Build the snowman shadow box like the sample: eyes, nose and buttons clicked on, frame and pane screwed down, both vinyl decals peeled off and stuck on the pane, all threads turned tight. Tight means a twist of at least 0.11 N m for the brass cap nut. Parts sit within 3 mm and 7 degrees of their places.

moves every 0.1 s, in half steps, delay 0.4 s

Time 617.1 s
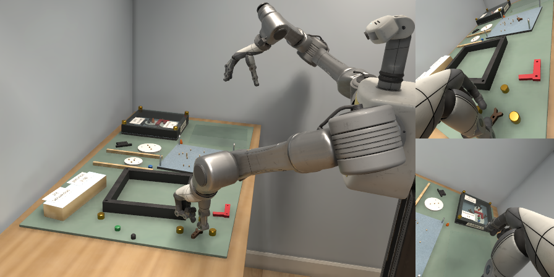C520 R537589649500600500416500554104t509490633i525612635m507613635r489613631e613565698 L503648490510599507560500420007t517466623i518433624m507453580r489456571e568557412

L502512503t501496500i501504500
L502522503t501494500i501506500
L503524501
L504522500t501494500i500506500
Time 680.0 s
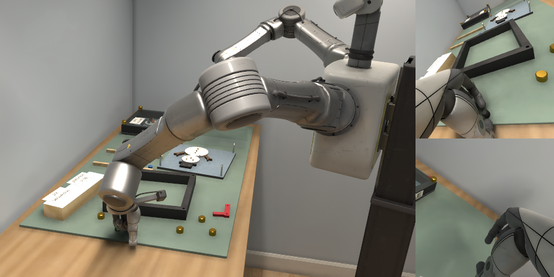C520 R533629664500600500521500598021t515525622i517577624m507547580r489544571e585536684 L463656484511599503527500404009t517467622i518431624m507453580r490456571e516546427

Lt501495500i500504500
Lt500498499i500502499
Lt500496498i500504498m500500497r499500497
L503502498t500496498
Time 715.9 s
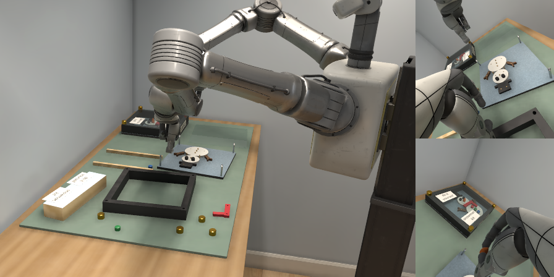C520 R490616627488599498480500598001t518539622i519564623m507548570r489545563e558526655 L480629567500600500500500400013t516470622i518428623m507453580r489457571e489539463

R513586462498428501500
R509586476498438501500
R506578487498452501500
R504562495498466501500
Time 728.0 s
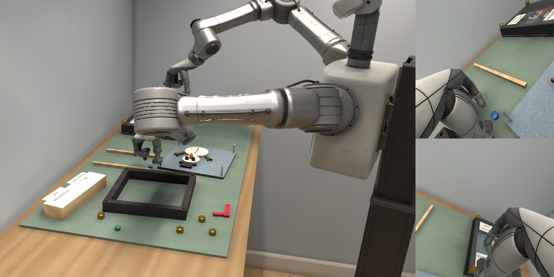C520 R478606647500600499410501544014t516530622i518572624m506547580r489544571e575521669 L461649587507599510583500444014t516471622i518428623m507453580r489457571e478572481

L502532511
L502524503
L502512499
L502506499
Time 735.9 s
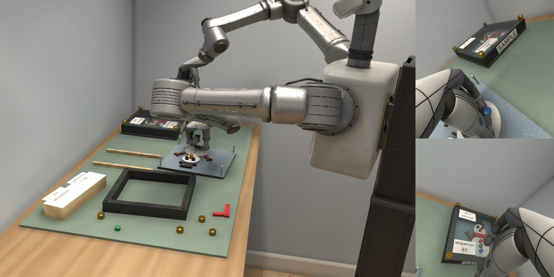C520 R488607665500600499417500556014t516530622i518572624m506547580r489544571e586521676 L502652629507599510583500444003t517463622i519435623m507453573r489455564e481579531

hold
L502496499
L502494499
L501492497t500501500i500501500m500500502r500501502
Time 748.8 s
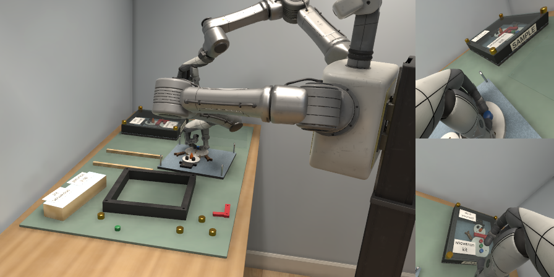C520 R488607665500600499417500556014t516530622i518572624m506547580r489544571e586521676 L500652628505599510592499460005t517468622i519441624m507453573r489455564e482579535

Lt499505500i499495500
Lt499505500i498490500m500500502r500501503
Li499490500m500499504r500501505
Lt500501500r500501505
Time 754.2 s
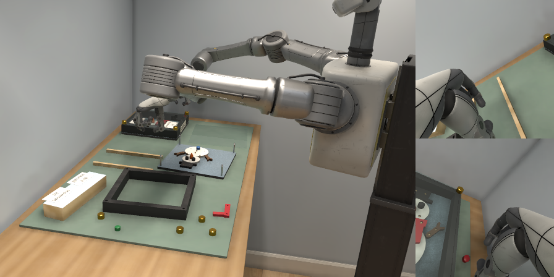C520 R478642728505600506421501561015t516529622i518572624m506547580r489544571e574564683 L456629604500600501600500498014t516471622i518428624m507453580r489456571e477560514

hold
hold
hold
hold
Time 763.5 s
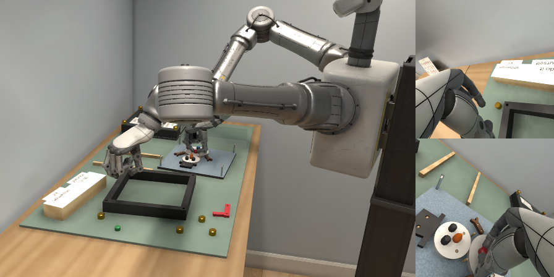C520 R499652619504600508408500540002t518539622i518565624m507548570r489546562e553538657 L453629514500600500582500557014t516471622i518428624m507453580r489456571e495552446

Rt500499500i500501500
Rt500497500i500503500
hold
Rt500497500i500501500m500500502r500499502
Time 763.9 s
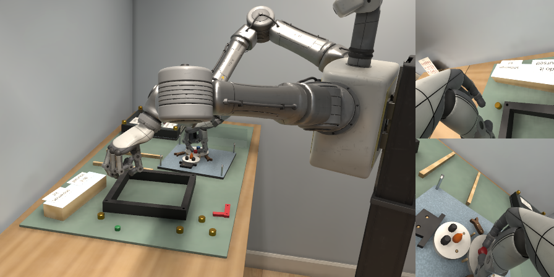C520 R499651619504600508408500540004t517537622i518566624m507548570r489546562e553538657 L453629514500600500582500557014t516471622i518428624m507453580r489456571e495552446

Rm500499506r500498505
R503498501m500499508r500498507
R503496501m500500506r500499506
R503492501497500502500r500500504
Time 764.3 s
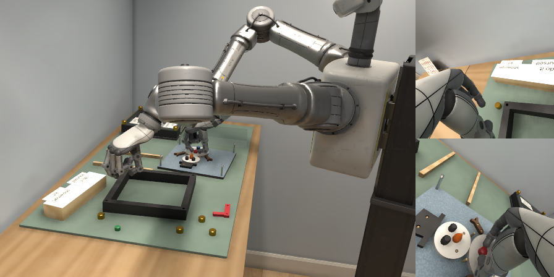C520 R499651619504600508408500540008t517535622i518569624m507548570r489546562e553538657 L453629514500600500582500557014t516471622i518428624m507453580r489456571e495552446

R504488502490500503500m500500502r500500503
R504486502487500505500m500500502
R504486502483500507500
R504490502482500508500m500500502
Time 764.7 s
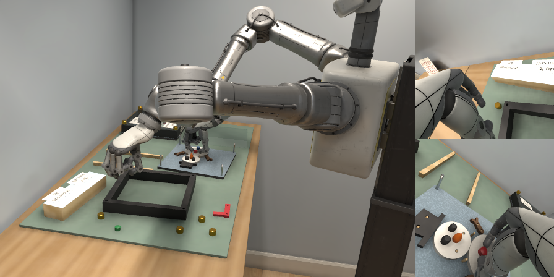C520 R499651619503600508408500540009t517533622i518568624m507547577r489544569e553538657 L453629514500600500582500557014t516471622i518428624m507453580r489456571e495552446

R504494502480500509500m500500501
R504498502483500507500
hold
R503498501
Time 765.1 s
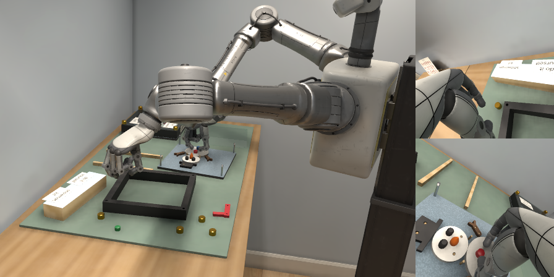C520 R500649619499600497408500540009t517533622i518568624m507547579r489544571e559538664 L453629514500600500582500557014t516471622i518428624m507453580r489456571e495552446

hold
hold
Rt501504500i500497500
Rt501505500i500495500
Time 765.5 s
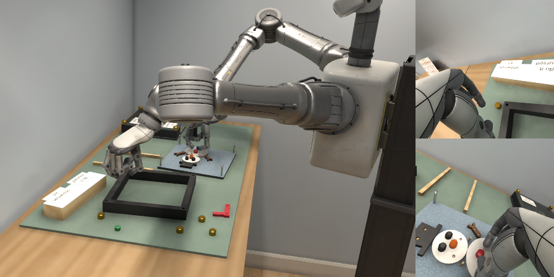C520 R500648619495599488408500540008t517533622i518568624m507547580r489544571e562540668 L453629514500600500582500557014t516471622i518428624m507453580r489456571e495552446

Rt501505500i500495500
R500498500t501505500i501494500
Rt501505500i501494500
Rt501505500i501494500
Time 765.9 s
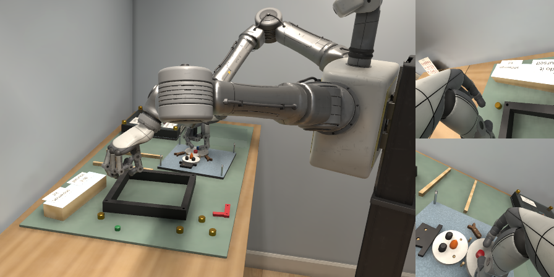C520 R500648619495599489408500540006t517535623i518567624m507547580r489544571e562540668 L453629514500600500582500557014t516471622i518428624m507453580r489456571e495552446

Rt501505500i500494500
Rt500504499i500496498
Rt501514494i502487492m500500498r500500498
R503500501t502520490i504481487m500500496r500500497
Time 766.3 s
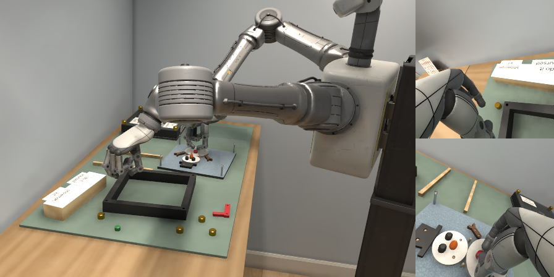C520 R499648619495599489408500540000t518541623i519560624m507547580r489544571e562540668 L453629514500600500582500557014t516471622i518428624m507453580r489456571e495552446

R503504501t501513494i502487493r500500497
R503506501t501505498i501494497m500500497r500500497
R503510501t500501500i499499499m500500497r500500497
R503514501t500500499m500500497r500500497
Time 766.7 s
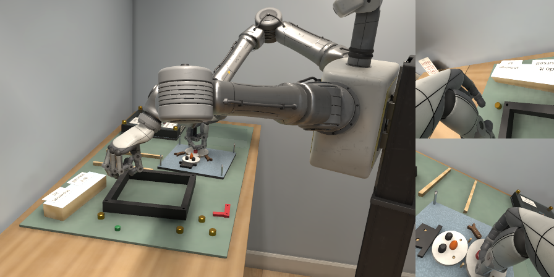C520 R499648619495599489408500540000t519546622i520556623m507547579r489544570e562540668 L453629514500600500582500557014t516471622i518428624m507453580r489456571e495552446

R504518500t500501500m500500497r500500497
R505522501t502511496i502489495r500501499e492514498
R505524501t505523489i505479487r500501499e492514498
Rt506531483i505473480m500501498r500501498e492516498
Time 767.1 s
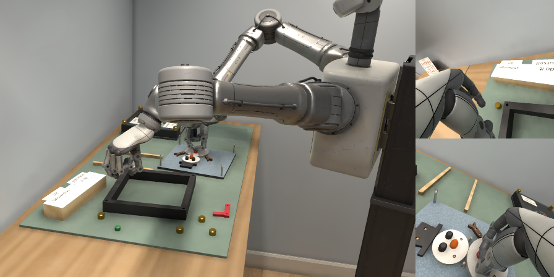C520 R499650619495599489408500540000t519545622i520556622m507547575r489544566e561541668 L453629514500600500582500557014t516471622i518428624m507453580r489456571e495552446

Rm500501497
R504520502t506530485r500501498
Rt499494503i499504504m500499507r500499506
R504514502t498492503i498510504m500499507r500499506
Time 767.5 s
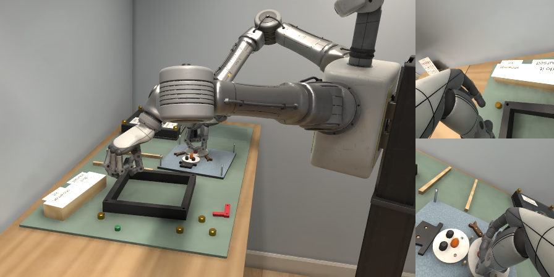C520 R499650619494599488408500540000t519546620i522555621m507547572r489545564e561542668 L453629514500600500582500557014t516471622i518428624m507453580r489456571e495552446

R504504502t498489503i498513503r500499506
R504488502t498488503i497516503m500500502r500499504
R504466502t497486503i497517503m500500502
R504460500t498492501i498509501m500500502r500500502
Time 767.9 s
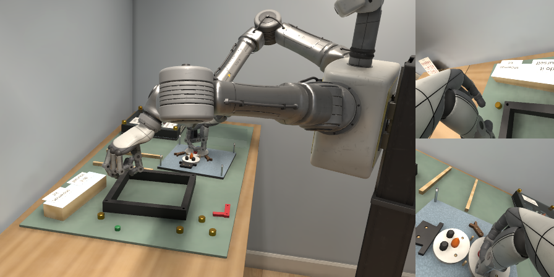C520 R499651619495599488408500540000t519544619i521554620m507547573r490544565e561541668 L453629514500600500582500557014t516471622i518428624m507453580r489456571e495552446

R506474499t500497500i500503500m500500502
Ri500499500m500500502
hold
hold
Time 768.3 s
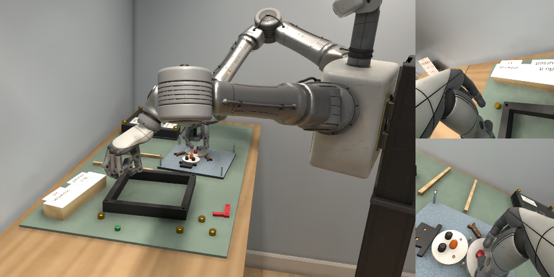C520 R499646620495599489408500540013t516530622i518572624m507547578r490543571e563537668 L453629515500600500582500557014t516471622i518428624m507453580r489456571e495552446

hold
hold
R502492499e496494498 L503492501e496494505
R502480499e496482498 L503480501e496482505
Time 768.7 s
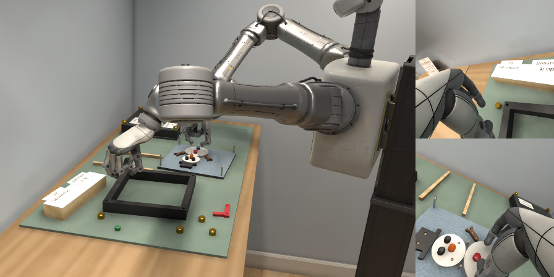C520 R499644619495599489408500540014t516529622i518572624m507547580r490544571e563536668 L453629514500600500582500557014t516471622i518428624m507453580r489456571e495552446

R503468501e497470499 L503468501e496470505
R504458502e499460498 L503456501e498460504
R503448501e502454499 L503446501e499456503
R503448501e502456499 L503448501e499458503
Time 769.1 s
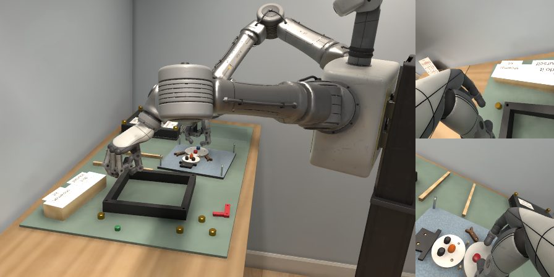C520 R499642619495599489408500540014t516529622i518572624m507547580r490544571e563534668 L453627514500600500582500557014t516471622i518428624m507453580r489456571e495550446

R503456501e500460500 L503456501e498462504
R503460501e497464499 L503458501e498464504
R503460501e497464499 L503458501e498464504
R503462501e497466499 L503460501e496464505
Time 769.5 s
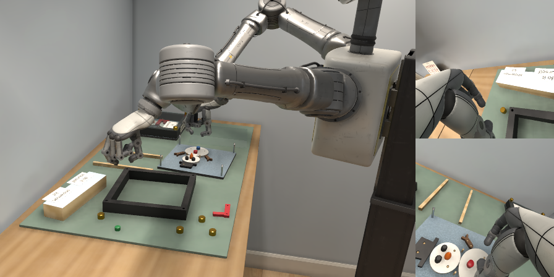C520 R499632619495599489408500540014t516529622i518572624m507547580r490544571e564524668 L453617514500600500582500557014t516471622i518428624m507453580r489456571e495541446

R503462501e497466499 L503462501e496464505
R503462501e497464499 L503460501e496464505
R503460501e497462499 L503458501e498462504
R503460501e497464499 L503458501e498462504
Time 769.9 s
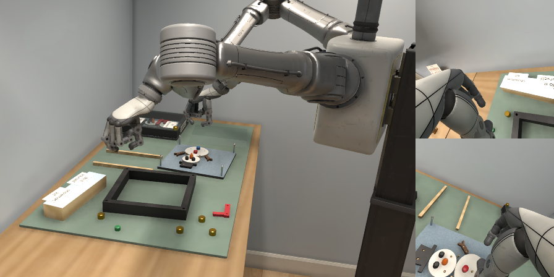C520 R499623619495599489408500540014t516529622i518572624m507547580r490544571e564515668 L453608514500600500582500557014t516471622i518428624m507453580r489456571e495532446

R503460501e498464501 L503460501e496464505
R503462501e497464499 L503460501e496462505
R503468501e496470500 L503466501e496466505
R504480500e493480500 L504478500e494476506
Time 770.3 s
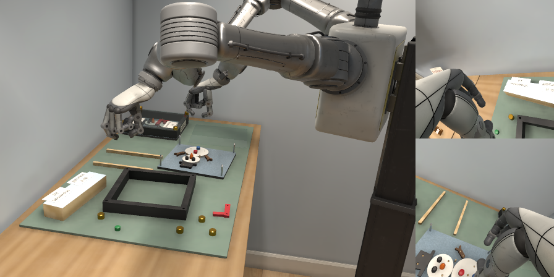C520 R499615619495599489408500540014t516529622i518572624m507547580r490544571e563507668 L453599514500600500582500557014t516471622i518428624m507453580r489456571e495523446

hold
hold
hold
hold
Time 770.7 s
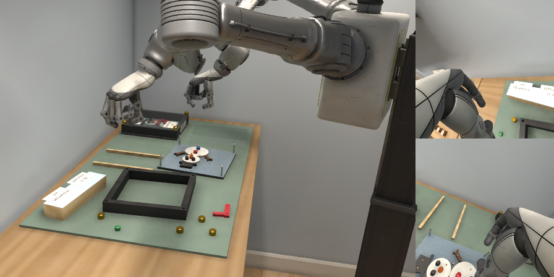C520 R499608619495599489408500540014t516529622i518572624m507547580r490544571e563500668 L453593514500600500582500557014t516471622i518428624m507453580r489456571e495516446

R503496501
R499496505 L503502498
R485496522502502499500 L505516488501502502500
R471496542503504498500 L505534476
R459494556506508499500 L504554472502504503500
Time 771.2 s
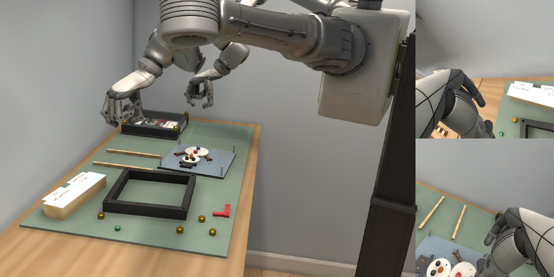C520 R499608619495599489408500540014t516529622i518572624m507547580r490544571e563500668 L453593514500600500582500557014t516471622i518428624m507453580r489456571e495515446

R455492566508510498500 L505572469504506502500
R453492567510512497500 L505588465506506503500
R454492564510512497500 L506600462507508505500e509538483
R461492555507508496500 L507606461507510505500
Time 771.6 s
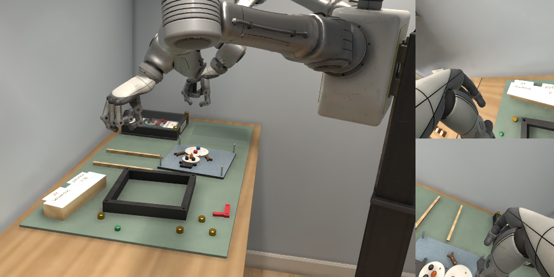C520 R494608626496599491409500542014t516529622i518572624m507547580r490544571e563499668 L453599511499600501583500556014t516471622i518428624m507453580r489456571e497519443

R469494546505506497500 L506604462507510505500
R477496536 L507598464506508506500
R485498525503504501500 L507586468505506504500
R495498515 L506570471505506504500
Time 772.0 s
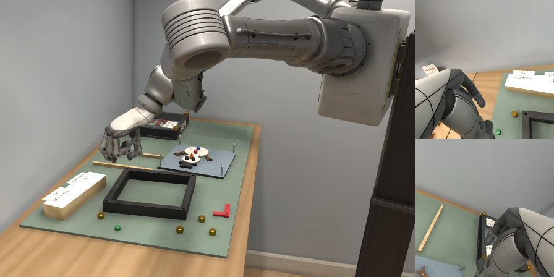C520 R484606640499600497413500549014t516529622i518572624m507547580r490544571e562499666 L453619503497600505586500551014t516471622i518428624m507453580r489456571e499527438

L505556474504504502500e500522500
Re497500495 L505540476503502501500e500516500
L503524482503502501500e506514494
L503510489e502508499
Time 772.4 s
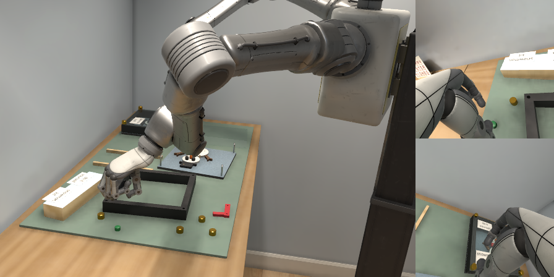C520 R478606647500600500415500552014t516529622i518572624m507547580r490544571e561501666 L454640496495599509589500546014t516471622i518428624m507453580r489456571e501537436

hold
hold
hold
R503498501 L494516506
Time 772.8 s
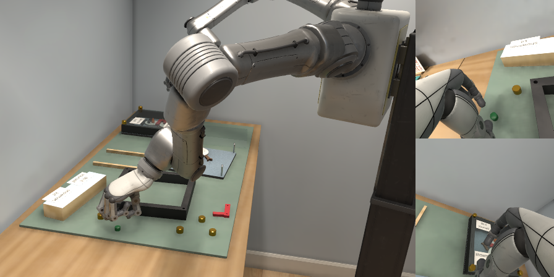C520 R478606647500600500415500552014t516529622i518572624m507547580r490544571e561500666 L454649491495599511590500544014t516471622i518428624m507453580r489456571e502539435

L486532508
L490532506
L499520503
L503512501
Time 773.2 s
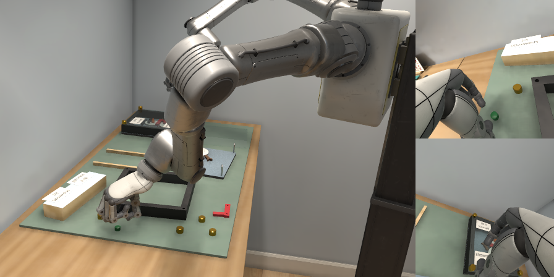C520 R478606647500600500415500552014t516529622i518572624m507547580r490544571e561500666 L454649491495599511590500544014t516471622i518428624m507453580r489456571e501540436

L504506500
hold
L503500501
hold
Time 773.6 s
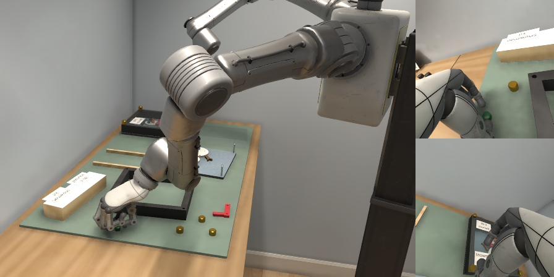C520 R478606647500600500415500552014t516529622i518572624m507547580r490544571e561500666 L452656492495599511590500544014t516471622i518428624m507453580r489456571e500545438

hold
Lt500497500i500503500
Lt501495500i501504500
hold
Lt501495500i501504500
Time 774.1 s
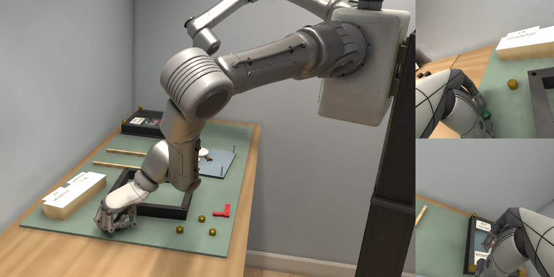C520 R478606647500600500415500552014t516529622i518572624m507547580r490544571e561500666 L452656492494599511590500544014t516471622i518428623m507453580r489456571e500545438

Lt501495500i500504500
hold
L503500501t501496500i500504501
Lt500501500i500499500
R503498501 Lt500498499i500502499m500500499r500500499
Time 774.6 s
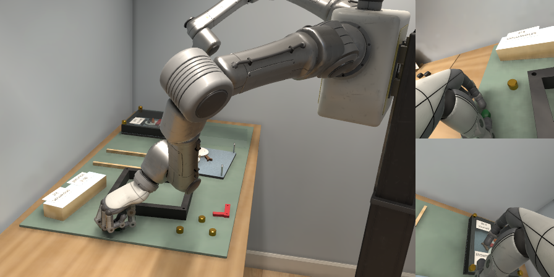C520 R478606647500600500415500552014t516529622i518572624m507547580r490544571e561500666 L452656492495599511590500544006t517465622i519432623m507453580r489456571e500545438

Lt500496498i500504498m500500496r500500497
hold
Lt500496499m500500496r500500497
Lt500496499m500500497r500500497
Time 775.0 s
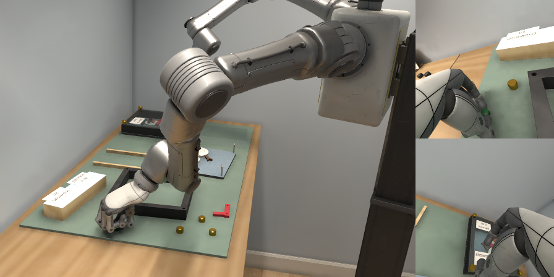C520 R478606647500600500415500552014t516529622i518572624m507547580r490544571e561500666 L452656492494599511590500544003t517463622i519434623m507453580r489456571e500545438

Lt500496499m500500497r500500497
Lt500496499m500500497r500500497
L503496501t500496499m500500497r500499497
R503498501500504500500 L504488502
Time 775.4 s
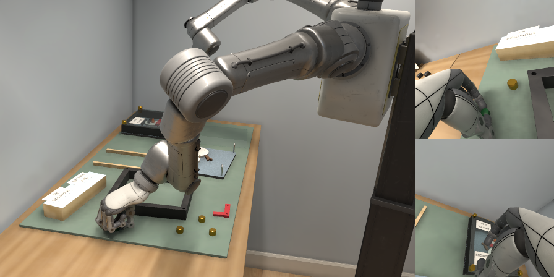C520 R478606647500600500415500552014t516529622i518572624m507547580r490544571e561500666 L452657492495599511590500544001t518462622i519435622m507453576r489456568e500545438

L503482505t500496499m500499498r500499498
L504478507
L508474518
L515468533500502500500
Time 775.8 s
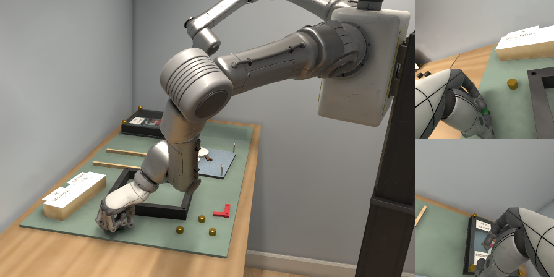C520 R478606647500600500415500553014t516529622i518572624m507547580r490544571e560500666 L452656492495599511590500544001t518461622i519435623m507453572r489456564e500545438

L521464552500504500500
L528462572500504500500e476500530
L535466591500506500500e468512544
L539470607498508501500e462524557
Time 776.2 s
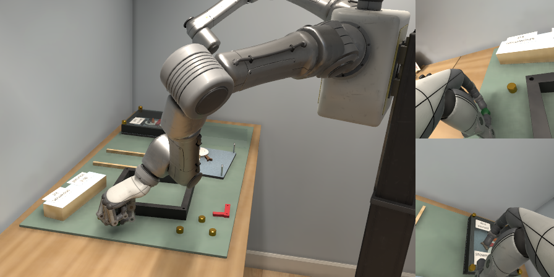C520 R478606647500600500416500554014t516529622i518572624m507547580r490544571e560500666 L453651495495599511590500544002t518461622i519435623m507452570r489455562e499543438

L545476617500508500500e457534574
L547480621500508500500e456536583
L547484621500510500500e460540590
L545488622500510500500e462536598
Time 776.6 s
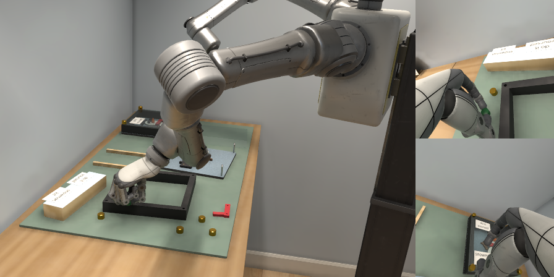C520 R478606647500600500416500554014t516529622i518572624m507547580r490544571e560500666 L459644512495599512592500540002t518461622i519435623m507452570r489455562e493545446

L546490623500512500500e467536607
L548492622500512500500e475536612
L547494621500510500500e483536614
L546498619500510500500e491534616
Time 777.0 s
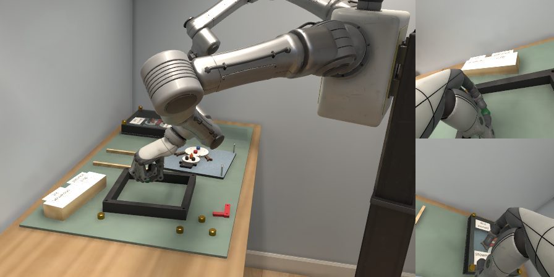C520 R478606647500600500416500554014t516529622i518572624m507547580r490544571e560500665 L469640539495599512594500533002t518461622i519435623m507452570r489455562e485553466

L547500621500510500500e498530619
L545502622500510500500e505526620
L545504622500510500500e515526616
L547506621502510499500e523524614
